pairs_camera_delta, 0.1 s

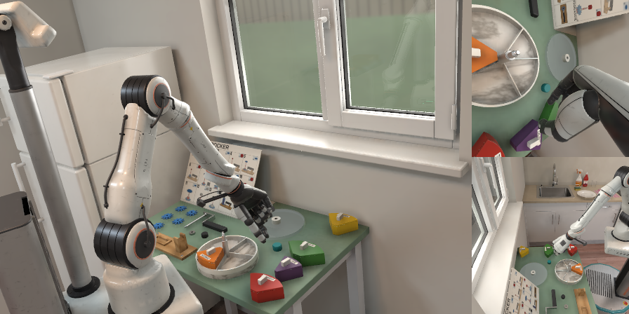R 93 266 1621, 52 86 -4, 22 -8 97, 23, tips 21 36 176, 22 98 179, 8 61 105, -14 57 94, -31 56 85. Base. Camera 957, -15 -92 -36

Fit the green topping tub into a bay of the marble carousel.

position x=+20 y=-3 z=-2 rotation rx=+1.6 ry=-8.7 rz=-2.0 grip=+1 thumb thumb_x=-1 thumb_y=-1 thumb_z=+0 index index_x=+0 index_y=-1 index_z=+0 middle middle_x=+0 middle_y=+0 middle_z=+0 ring ring_x=+0 ring_y=+0 ring_z=+0 little little_x=+0 little_y=+0 little_z=+0 | base forward=+0 left=+0 turn_left=+0.0
